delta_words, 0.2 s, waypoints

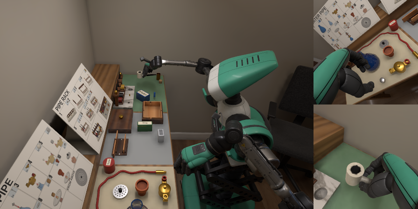R -62 748 1386, -36 93 5, -13 -11 99, 2, tips 15 35 124, 16 61 125, 7 45 63, -10 42 56, -22 42 51. L 141 604 451, 0 100 0, 100 0 5, 31, tips 15 -24 124, 23 -70 125, 6 -70 125, -10 -41 66, -21 -39 59. Base. Camera 867, 3 59 81, 100 -5 0

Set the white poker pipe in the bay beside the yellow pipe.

R left 1 up 49 near 3 tipnear 2 cw 1 close 2t501512496i502487496m500500500r500501499l500500500 L right 0t500500500i500500500r500500500l500500500 B500500500
